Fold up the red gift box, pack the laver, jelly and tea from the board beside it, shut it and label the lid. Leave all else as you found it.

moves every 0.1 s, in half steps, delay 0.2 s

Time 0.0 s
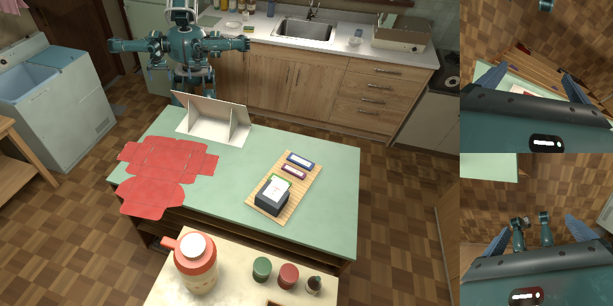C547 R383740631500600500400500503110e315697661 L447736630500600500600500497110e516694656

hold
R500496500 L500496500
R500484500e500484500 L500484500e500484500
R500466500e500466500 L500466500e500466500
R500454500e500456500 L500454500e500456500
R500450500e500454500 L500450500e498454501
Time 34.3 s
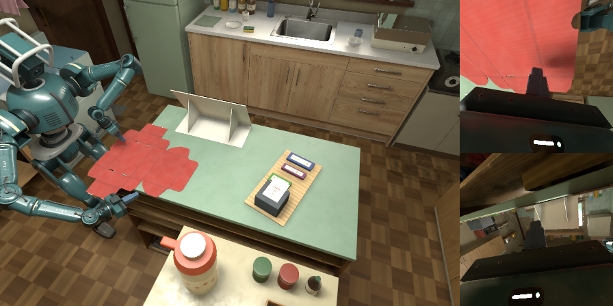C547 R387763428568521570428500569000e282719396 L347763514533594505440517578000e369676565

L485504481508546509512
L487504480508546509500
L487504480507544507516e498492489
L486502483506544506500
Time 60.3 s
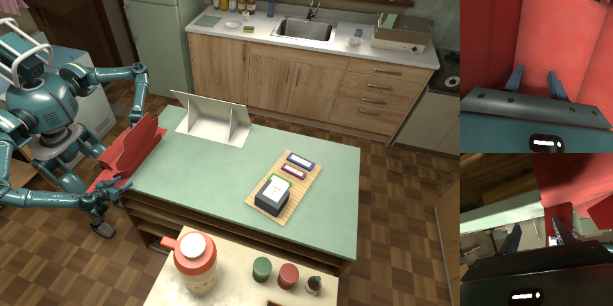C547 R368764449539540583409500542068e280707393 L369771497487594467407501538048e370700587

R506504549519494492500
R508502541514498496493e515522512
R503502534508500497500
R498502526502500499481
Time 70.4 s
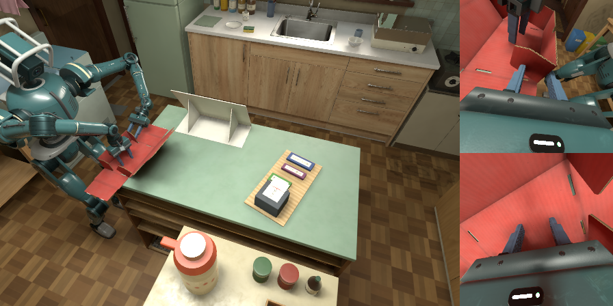C547 R358772487512599494440502420052e320670441 L355764524466542416407500538044e344707630

L545492550506466498485
L553494540506464498500
L564496525504464499486
L575498508503464501500
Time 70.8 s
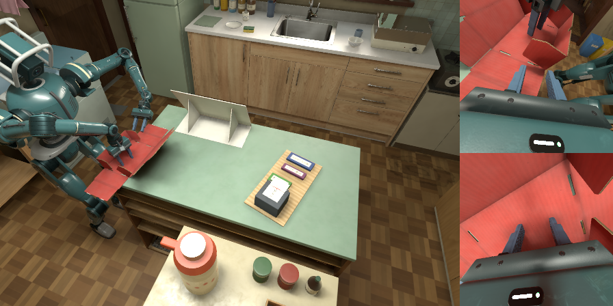C547 R358772487512599494440502420052e320670441 L364762536487546412401500515037e334703638

L584500497503464501495
L588500492503464501500
L590500491502464499495
L593502484502464499500e539498479
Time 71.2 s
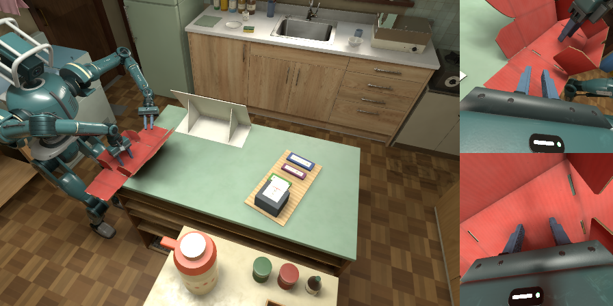C547 R358772487512599494440502420052e320670441 L381761537510548413401500489022e332702638

L593504477503464501496e550496467
L593508470503466501500e561492455
L589512465503472501500
L566510459
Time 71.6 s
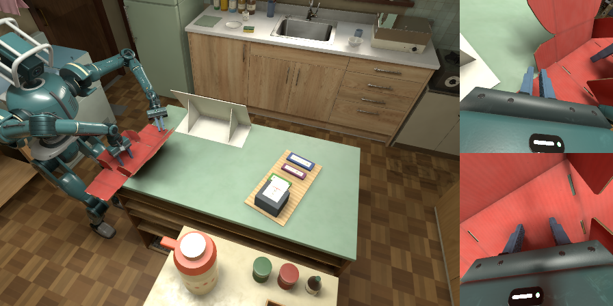C547 R358772487512599494440502420052e320670441 L400762533532549419407500463013e340703633

L537512454503502501497
L504514459500516500500
L477508469500526500500
L459502489497526499500
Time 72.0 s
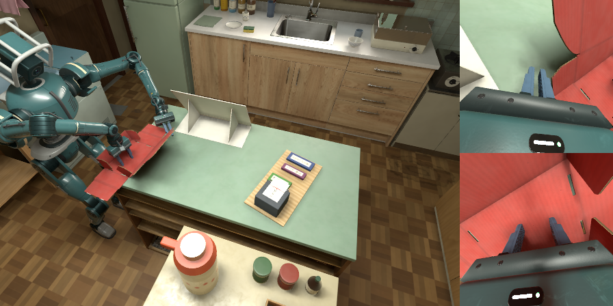C547 R358772487512599494440502420052e320669441 L412763524537550421409500458010e352701622

L450494504494524499507
L442500507496524501500
L443506504496524501514
L456504498490524499500
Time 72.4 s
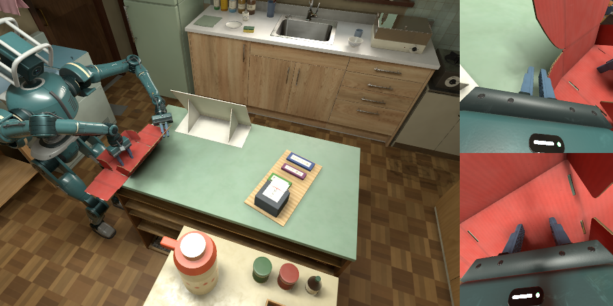C547 R358772487512599494440502420052e320669441 L404762523523547415403500474017e350708624

L466508492487524499517
L480504487486524500500
L487502480486522500525
L494502473484518498500
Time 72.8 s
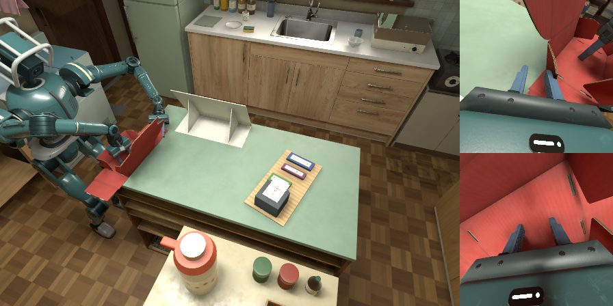C547 R358772487512599494440502420052e320669441 L395763523508541409400500491039e346712627

L496504469486518500524
L494504461484518501500
L490502459486516500511
L485502467491512501500
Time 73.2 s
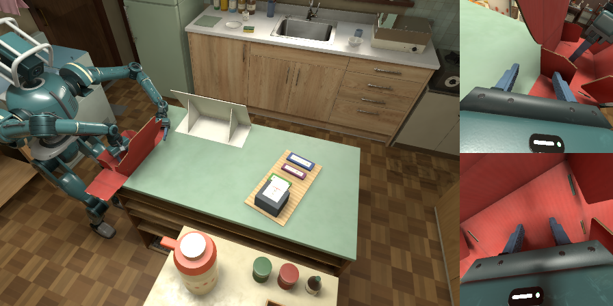C547 R358772487512599494440502420052e320669441 L393763517494530405400500506073e349718622

L482502476496510501486
L481502482498510501500
L481502482500508500473
L485502484502508499500
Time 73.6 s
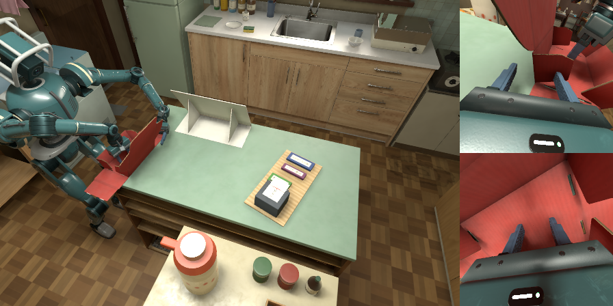C547 R358772487512599494440502420052e320669441 L390763510485524404401500516071e352723616

L487502484500510500474
L496502486501510502500
L497502485501510502476
L498500487500508500500
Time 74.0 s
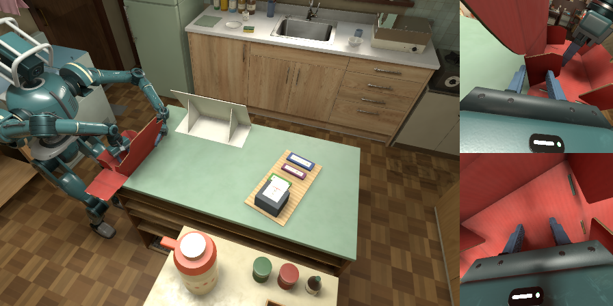C547 R358772487512599494440502420052e320669441 L387764508478524405403500522037e353724614

L498500489500506500500
hold
hold
hold
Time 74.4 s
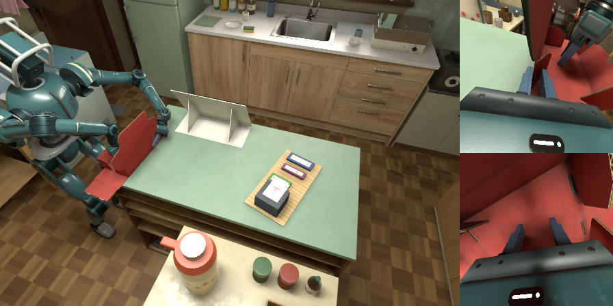C547 R358772487512599494440502420052e320669441 L387764506474524407404500527017e355724611

L501500497500500500493
hold
hold
hold
hold
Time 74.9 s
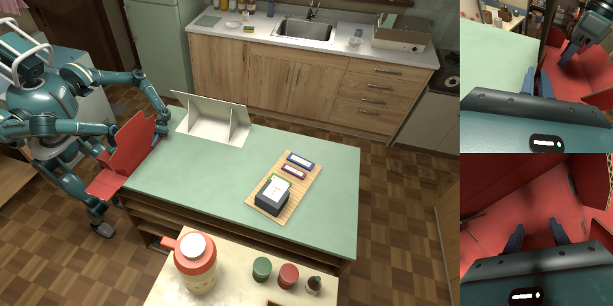C547 R358772487512599494440502420052e320669441 L387763506473525407404500527011e356724611

hold
L500502500500498500500
L499502503500496500506
L500502507500490500500e492492517
L501502512500486500520
L506500520500486500500
L514500524501486502536
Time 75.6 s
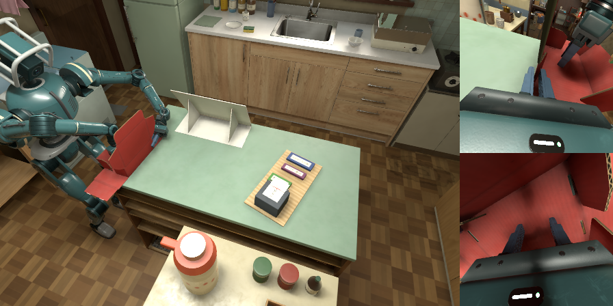C547 R358772487512599494441502420052e320669441 L386763506477524406403500524012e355724612

L522500526503488501500
L522500526504490499540
L515498531507488500500
L505494537512482499524
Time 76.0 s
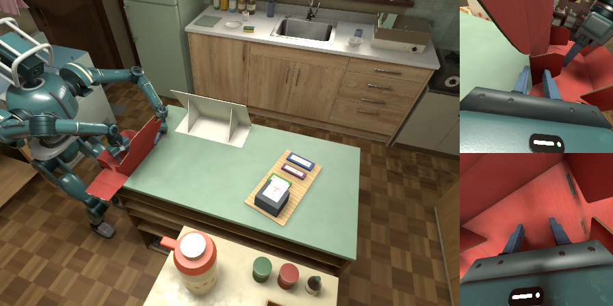C547 R357772487512599494440502420052e320670441 L388763510486525404401500515032e352722617

L494488545516478499500
L485482546516476499500
L474466534507484500493
L464450519498494501500
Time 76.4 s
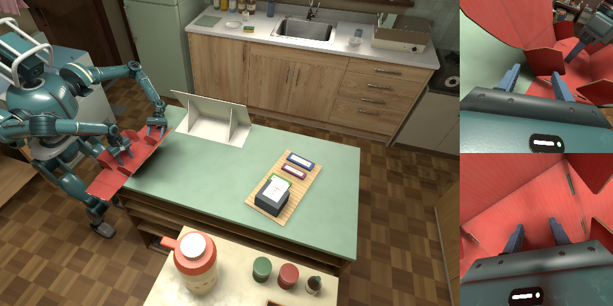C547 R357772487512599494440502420052e320670441 L389762519498533406400500502065e347716625

L460440505488504501500
L460440493483514499522
L468460485483524499500
L477478479484528501530
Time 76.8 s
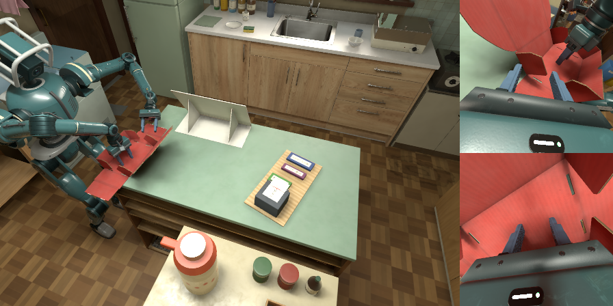C547 R357772487512599494440502420052e320670441 L382751524504533406400500496058e339708633

L485492477487532502500
L488498474488534501521
L491502475488532501500e540520462
L490504478489530502512e537518461
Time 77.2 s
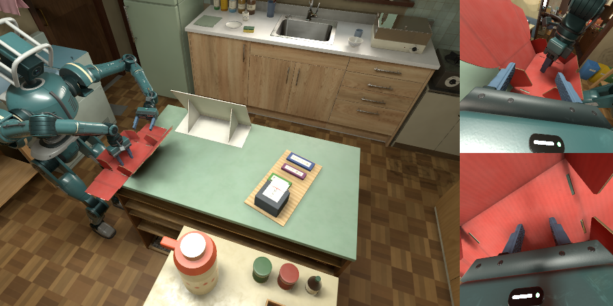C547 R357772487512599494440502420052e320670441 L376745520485522404401501516087e342711631

L493502483493524500500
L497502488496514501503
L498500494
hold
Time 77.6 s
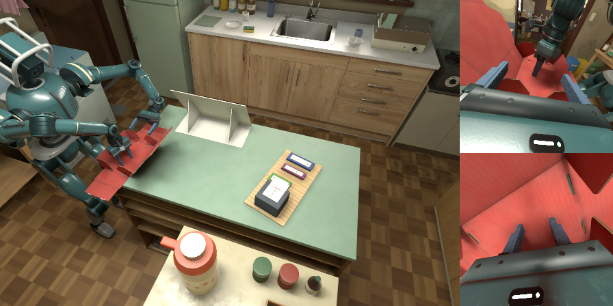C547 R357772487512599494440502420052e320670441 L373746515464515408407502537108e349716623

L502502499500500500500
hold
hold
hold
L497508499
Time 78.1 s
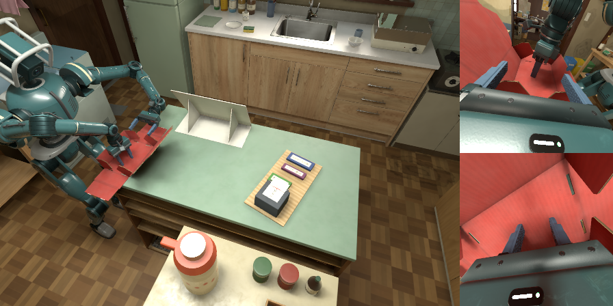C547 R357772487512599494440502420052e320670441 L373745515462514409408503539110e350716622

L492516498500498500500
L491522497
L492524498499498498500
L496524498
R502512499 L499520498
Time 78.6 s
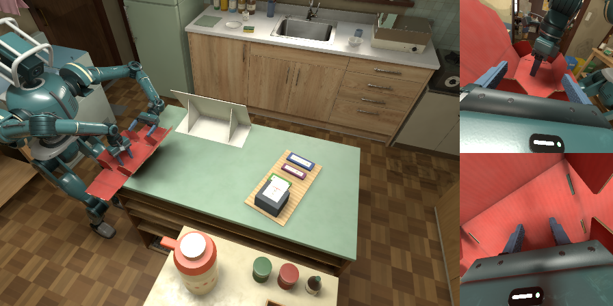C547 R357772487512599494440502420052e320670441 L371748515463514408408503538110e349717622

R502500499 L498522501
R502482499 L497524502503500501486
R499452498508500497500 L495524503504498499500
R495428496516498495494 L495524503504498499485
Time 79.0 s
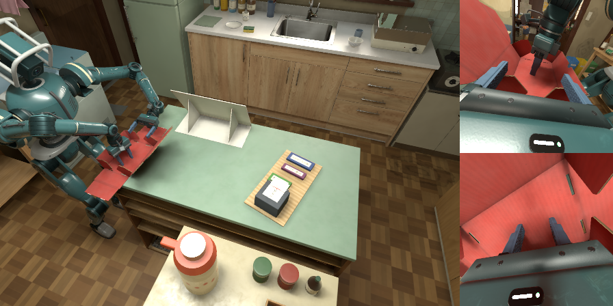C547 R357772487512599494440503420051e320669441 L371750514463512408407505538110e349718622

R487424492527498490500e442460426
R481426486536498486480e427474404
R475438476541498485500e417492392 L498520501
R470454465537498487485
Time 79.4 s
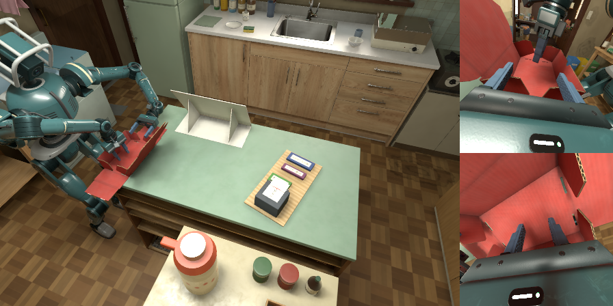C547 R356761486516599502441511420047e312662431 L370750514464512408407507537090e349719622

R464474449534498490500
R459492434531498492497
R455506424526498492500e381584399
R453510421523498492500e370594416
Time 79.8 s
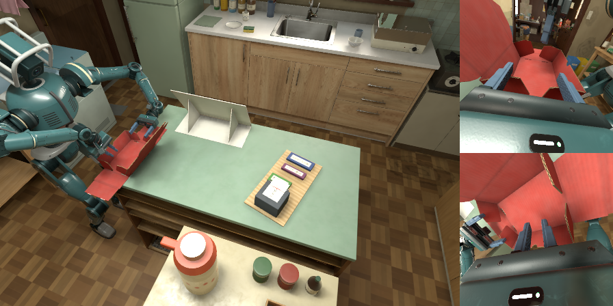C547 R349748478527591532446542427022e292664407 L370750514464512408407507537090e349719622

R453516421519500492500e369592440
R454522420513502491500e368580460
R453530421506504491500
R453536421499508491500
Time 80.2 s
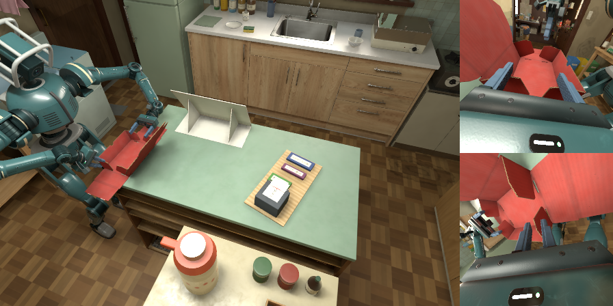C547 R338750460532582547450557435020e264683389 L370750514464512408407507537090e349719622

R453540421494510492500
R455542424492510491500
R457546428492510491500
R459550434493510493500
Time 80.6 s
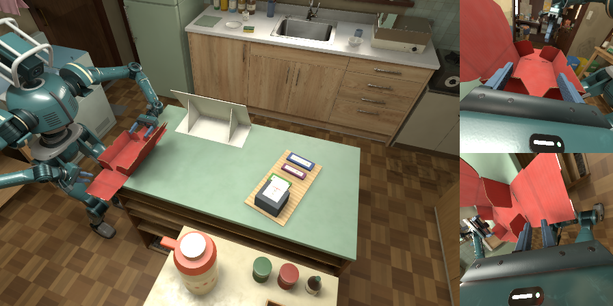C547 R327757443540579546451561438020e238695388 L370750514464512408407506537090e349719622

R471558452495508496500
R488566474496506498500
R500570493
R506570506
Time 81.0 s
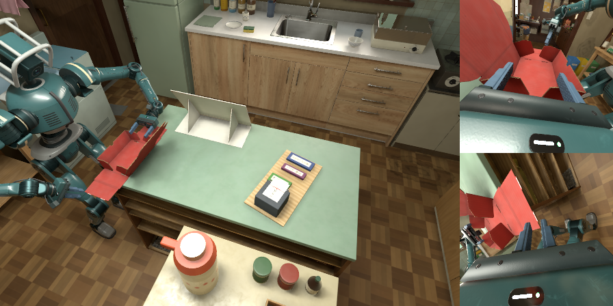C547 R318768429548579540450561439020e222701393 L370750514464512408407506537090e349719622

R512550518e547502488
R516528528e538508489 Le499506498
R516512528
R512504521
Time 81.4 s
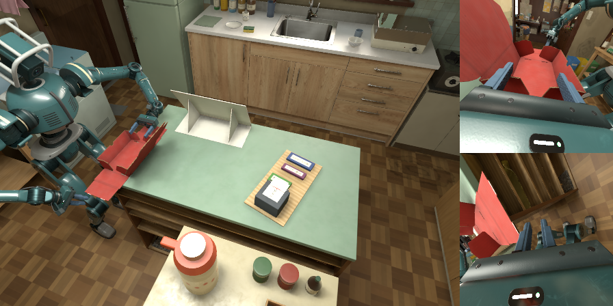C547 R319782430548579538450561438020e230701390 L370750514464512408407506537090e349719622

R509500511
hold
hold
hold
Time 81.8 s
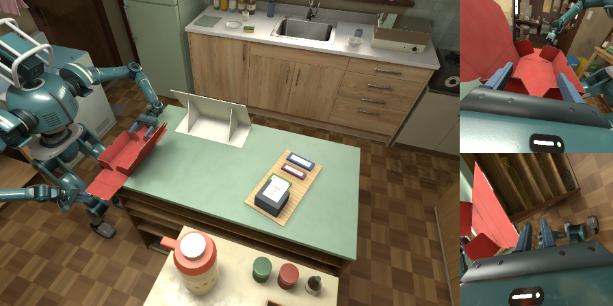C547 R321784434548579538450561439020e235702389 L370750514464512408407506537090e348719622

R503494501
R503486501
R503474501
R501466502500498500500
R501462502499496498500
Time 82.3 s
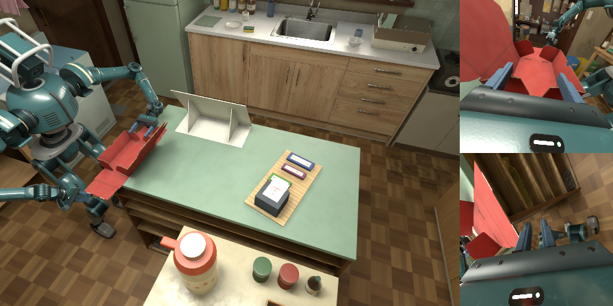C547 R322783434548579538450561439020e234702389 L370750514464512408407506537090e348719622

R503460501498492497505
R504458502498490494500
R508454504500488493509
R518448512499482491500
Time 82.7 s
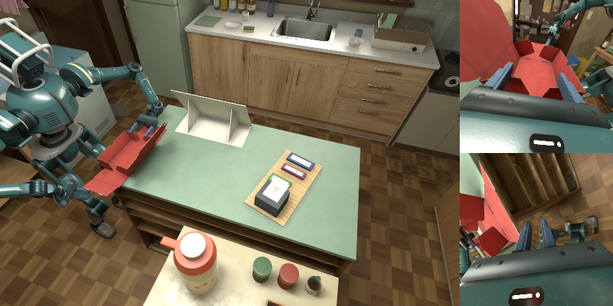C547 R322774435548578539453561436022e230701390 L370750514464512408407506537090e348719622

R531442518498476487509 L498520501503500501496
R541444523499476484500 L494522499
R548448529500478486510 L493524497506500501483
R554456534498480487500 L492524498
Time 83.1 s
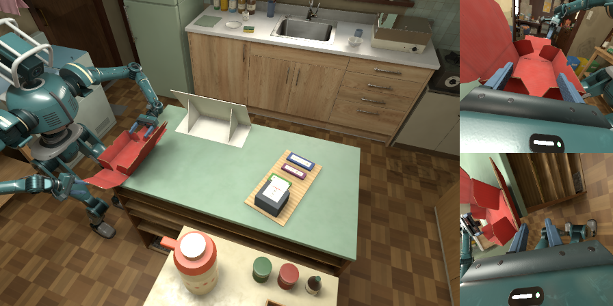C547 R325763437548575545466563431039e230700390 L370750514464512408407507537089e348719622

R556464537498482489511 L494522499504500502485
R557470539497484492500 L492526503504500507500
R553476537496488493509 L494524502506500508484
R540484528495492496500e558484500 L495526503507500507500
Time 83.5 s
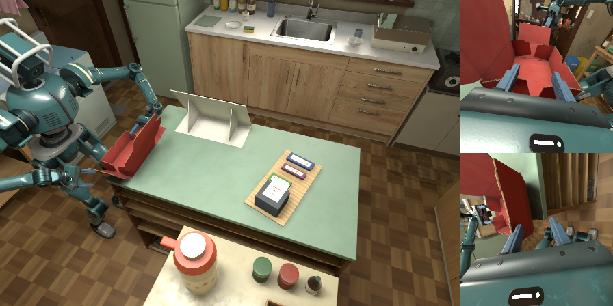C547 R336753444548571552484565426058e241698387 L369752513464513408407506537060e348720622

R527490518497494499500 L497520502506500506500
R513496508
L497518502504500502500
hold
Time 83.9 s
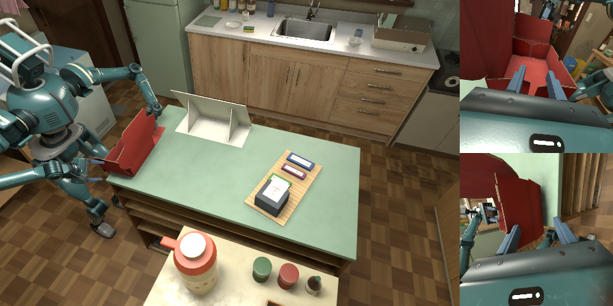C547 R344748450546571554491564423067e253695387 L368754513463513408407501537043e349720622

R503502501500502500503 L499518503503500501495
hold
R502500499500500500500
R502500499
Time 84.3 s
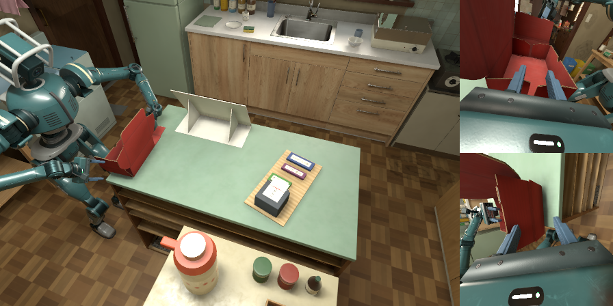C547 R345748450546571554491564423067e254695387 L368754513463513408407500537037e349721622

hold
hold
hold
R506500506499498498500
R515500512501496497500
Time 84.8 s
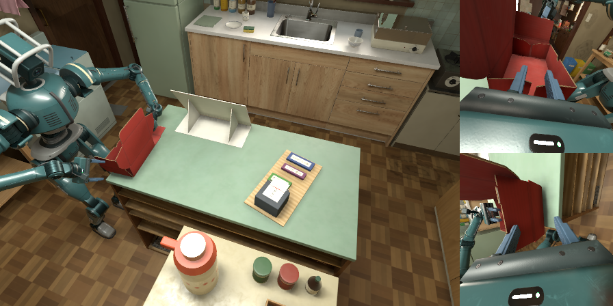C547 R345748450546571554491564423070e254695387 L368754513463513408407500537037e349721622

R526502521501492497500
R533504528502488496500
R535508535503488493500
R531510540504490492497
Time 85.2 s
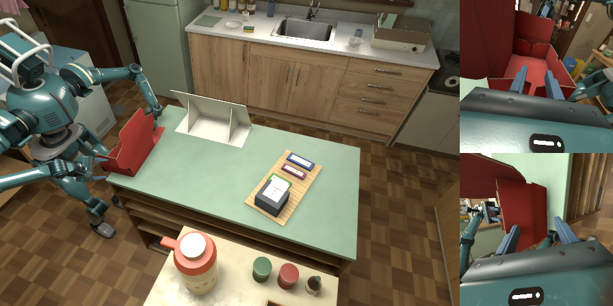C547 R348748453545570555495564423070e258696387 L368754513463513408407500537037e349721622

R523518542503494493500
R518524541499498496494
R512526533488504501500e548476514
R507524522474510505496e553454518
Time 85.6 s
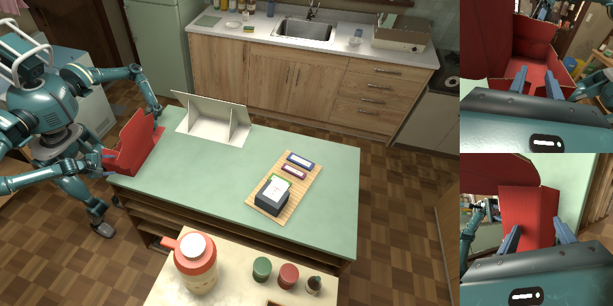C547 R354751462544566561505566425063e268698388 L368754513463513408407500537037e349721622

R503520512468512507500e548450519
R502520506467514508497
R502520503465514509500
R503520501462514508500
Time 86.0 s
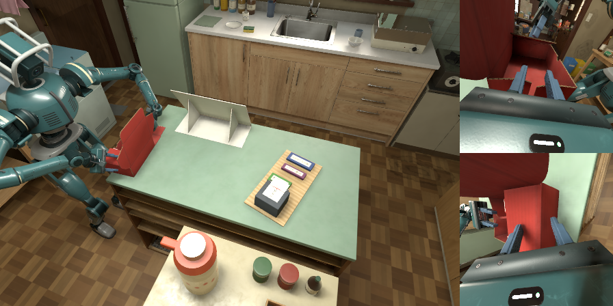C547 R356755467547576546498553415054e277691391 L368754513463513408407501537037e349720622

R502518499464514507500
R502520496465516509496
R503522493465516509500
R503526493464516507497
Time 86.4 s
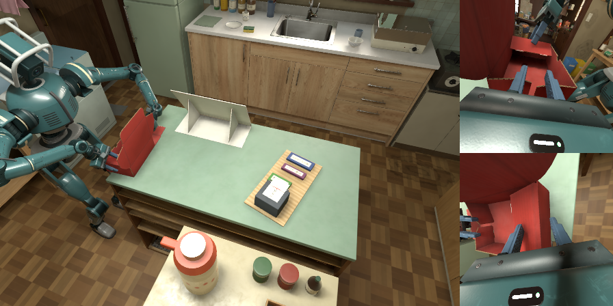C547 R356757467546586520486529405051e288685397 L368754513463513408407501537037e349720622

R504532492466516506500e564490554
R504536492467516505500e561494556
R503536491473512506500
R502534489479510504493
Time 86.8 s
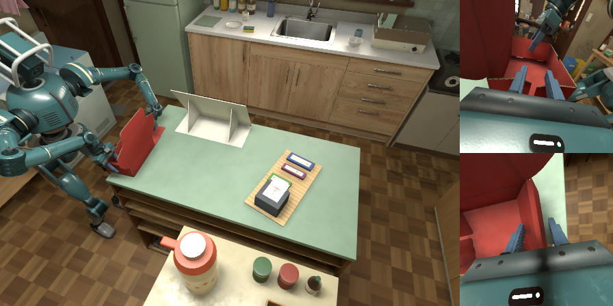C547 R357763467543590494474505403047e302682407 L368754513463513408407501537037e349720622

R501524487
R499514488500500500488
R498504489506496498500
R499498491509494499482
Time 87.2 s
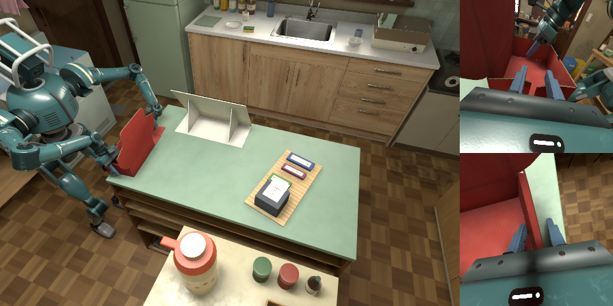C547 R357768465540590481469494405036e309684414 L368754513463513408407501537037e349720622

R498496494509496499500
R499496496504498499489
R501496494502500499500
hold
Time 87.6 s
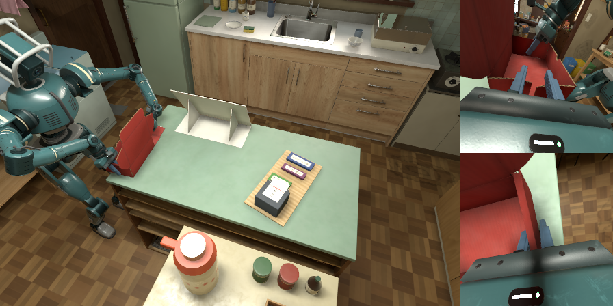C547 R356768464542590488472500404011e305684410 L368754513463513408407501538036e349721622

hold
R499498496500500500495
R499498496500500500495
R502496499502500499495
